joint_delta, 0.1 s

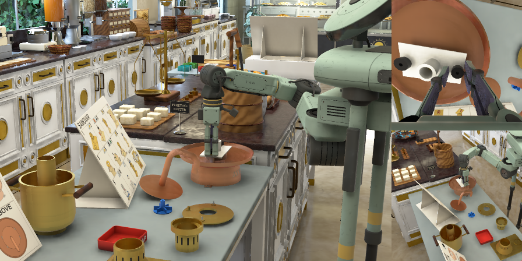R joints 61 102 -69 117 -69 102 -145, 624 -5 122, 0 0 -100, -42 91 0, 34. Torso joints 552. Base. Camera -338 1616 668, 52 -82 -25, -84 -54 0

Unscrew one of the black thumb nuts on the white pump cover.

R512531483500518469722506 B500500500
